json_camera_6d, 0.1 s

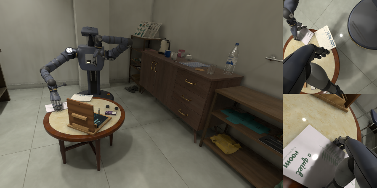R -742 114 1391, -8 91 41, 59 37 -71, 96, tips 15 -27 114, 21 120 116, 4 122 116, -13 119 115, -28 112 97. L -403 -320 1545, 43 76 49, 86 -51 3, 96, tips 15 12 123, 21 -106 124, 4 -106 125, -13 -107 122, -28 -104 102. Base. Camera 1199, 9 -91 -41
{"right": {"position": [-0.742, 0.114, 1.391], "rotation": [0.800, -0.182, 0.571, 0.594, 0.374, -0.712], "gripper": 0.096, "thumb": [0.015, -0.027, 0.114], "index": [0.021, 0.120, 0.116], "middle": [0.004, 0.122, 0.116], "ring": [-0.013, 0.119, 0.115], "little": [-0.028, 0.112, 0.097]}, "left": {"position": [-0.403, -0.320, 1.545], "rotation": [-0.270, -0.406, 0.873, 0.859, -0.511, 0.028], "gripper": 0.096, "thumb": [0.015, 0.012, 0.123], "index": [0.021, -0.106, 0.124], "middle": [0.004, -0.106, 0.125], "ring": [-0.013, -0.107, 0.122], "little": [-0.028, -0.104, 0.102]}, "base": [0.000, 0.000, 0.000]}

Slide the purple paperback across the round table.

{"right": {"position": [-0.753, 0.112, 1.396], "rotation": [0.698, -0.242, 0.674, 0.711, 0.344, -0.613], "gripper": 0.096, "thumb": [0.014, -0.026, 0.115], "index": [0.021, 0.117, 0.117], "middle": [0.004, 0.121, 0.117], "ring": [-0.013, 0.117, 0.115], "little": [-0.028, 0.112, 0.097]}, "left": {"position": [-0.403, -0.319, 1.545], "rotation": [-0.270, -0.407, 0.873, 0.859, -0.511, 0.028], "gripper": 0.096, "thumb": [0.015, 0.012, 0.123], "index": [0.021, -0.106, 0.124], "middle": [0.004, -0.106, 0.125], "ring": [-0.013, -0.107, 0.122], "little": [-0.028, -0.104, 0.102]}, "base": [0.000, 0.000, 0.000]}
